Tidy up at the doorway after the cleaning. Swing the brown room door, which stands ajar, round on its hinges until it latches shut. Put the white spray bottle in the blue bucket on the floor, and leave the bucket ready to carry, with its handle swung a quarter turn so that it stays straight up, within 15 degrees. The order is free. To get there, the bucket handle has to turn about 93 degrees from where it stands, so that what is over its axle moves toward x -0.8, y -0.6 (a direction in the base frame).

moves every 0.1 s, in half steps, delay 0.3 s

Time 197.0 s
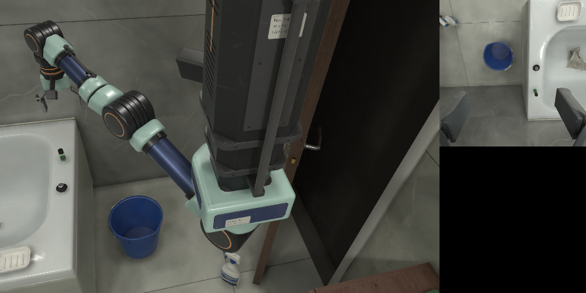C545 R394685472500600500403500476096e452651428

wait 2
R499506504
R496514511500502502500
R495524517502506502500
R492530524503508504500e494536513
R491540530503508504500e493554517
R492552536505510505500e490566524
R494560539505512507500
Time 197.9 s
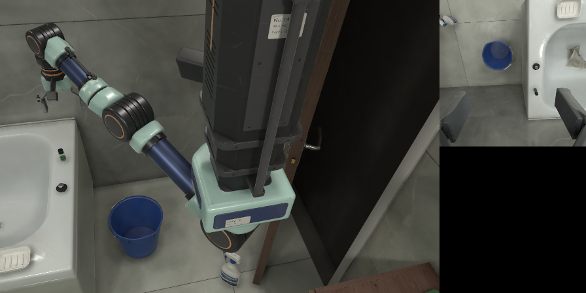C545 R393688475499600501402499479096e451656431

R499568541505514507500
R501576544505516507500
R507584541507516507500
R515590540508518509500
R525598538508520511500
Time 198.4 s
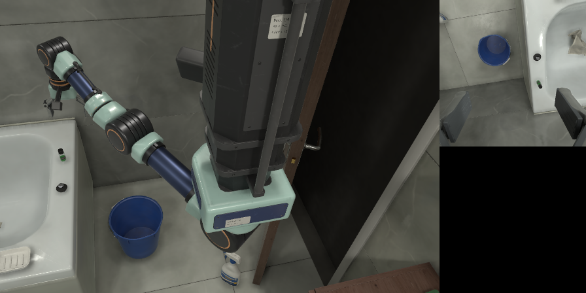C545 R391704485494600505401494490096e449677437

R535606539506522513500
R547618539502528514500
R564628544499538518500
R583640547494546523500
R594642541490550526500
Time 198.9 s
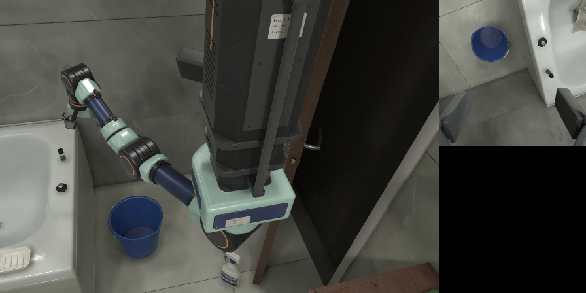C545 R398731496486598513402484509096e457710440

R605642531488554528500
R606630517488556528500
R610622504487556531500
R610610490485556531500
R606594476487554531500
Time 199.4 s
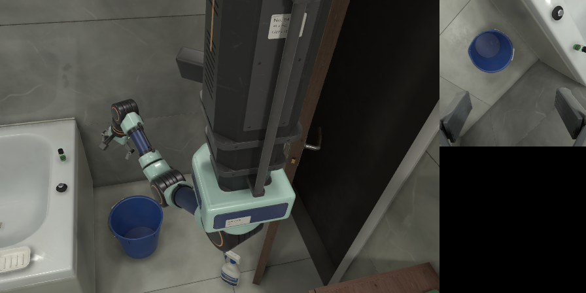C545 R422768507470594515422466552096e481744437

R600582467487554531500
R592568458487552529500
R586556455487550529500
R579546450487546529500
R567534452488542526500
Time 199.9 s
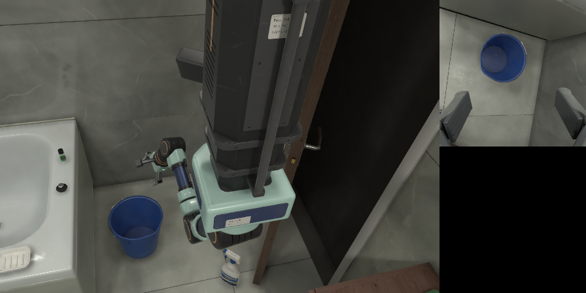C545 R451795502453585523471460587096e504766416

R560528449490540524500
R551518453491536522500
R541510457491532520500
R533506464493526517500
R527506469494522515500
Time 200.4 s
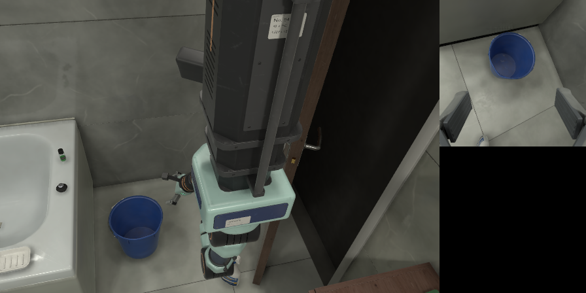C545 R471805489445575536519470593096e515774391

R520502476496518511500
R513500484497512507500
R507500491499506504500
R504500497
hold
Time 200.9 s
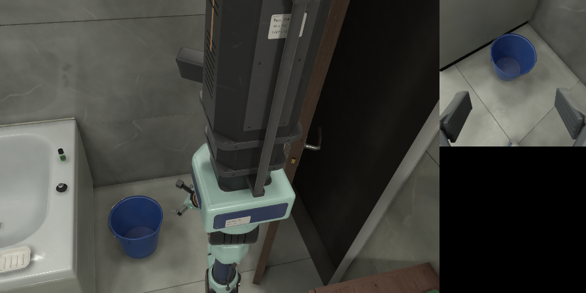C545 R479806480443570544543479588096e517775378

hold
hold
B501500499
B505501497
B511503494
B517505490
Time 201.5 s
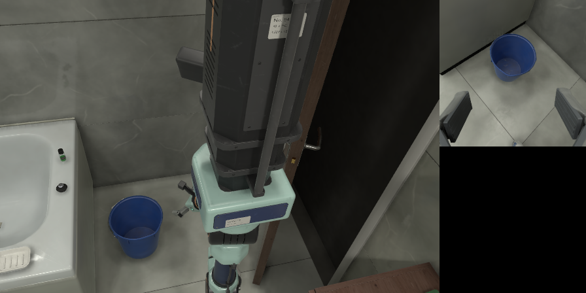C545 R479806479443569544544480587096e517775378

B523507486
B528508482
B534509479
B539510476
B543511473
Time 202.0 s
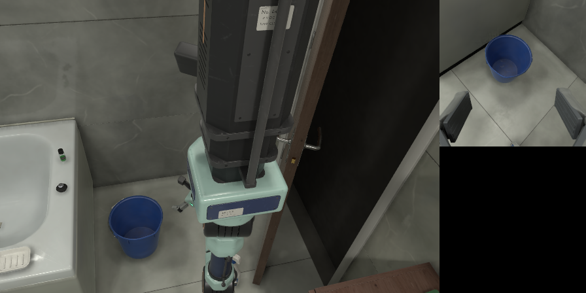C545 R479806488445569546547480586096e511775387

B548513470
B552514468
B557514465
B561515463
B562516462
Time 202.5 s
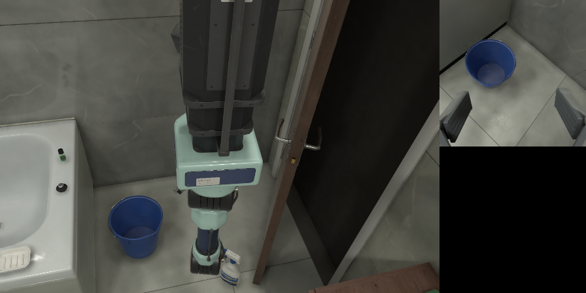C545 R479806513450569552556480581096e501775410

B565516460
B568517458
B568517458
B569517457
B571517457
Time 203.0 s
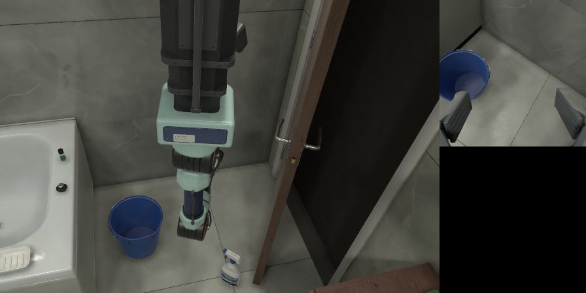C545 R484806549458569559567480571096e490775445

B572518456
B569517457
B569517457
B567517459
B566517459
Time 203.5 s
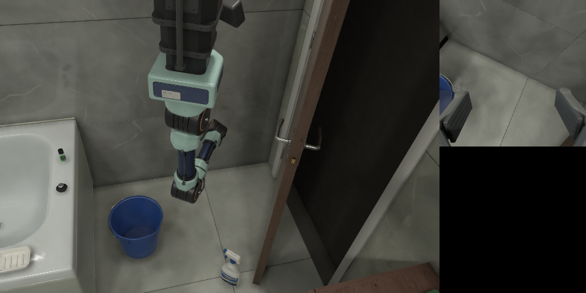C545 R495806588468569565578480560096e484775484

B563515461
B560515463
B556514466
B553514467
B548512470
